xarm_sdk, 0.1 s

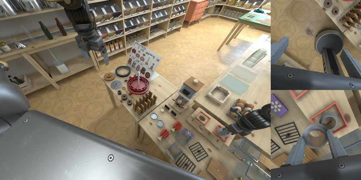R 464 -454 183, 0 0 -100, 61 -79 0, 45. L 471 361 509, 0 0 -100, 0 -100 0, 110. Base. Camera 120 24 831, 57 20 -80, 33 -94 0
right.set_servo_cartesian([463.8, -454.2, 183.3, -179.9, 0.1, 37.6])
right.set_gripper_position(348)
left.set_servo_cartesian([471.3, 361.2, 508.7, -180.0, 0.0, 0.0])
left.set_gripper_position(850)
base.move(0.0, 0.0, 0.0)

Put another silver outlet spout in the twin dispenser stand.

right.set_servo_cartesian([501.9, -420.0, 177.3, -180.0, 0.1, 37.6])
right.set_gripper_position(306)
left.set_servo_cartesian([471.4, 361.4, 508.5, -180.0, 0.0, 0.0])
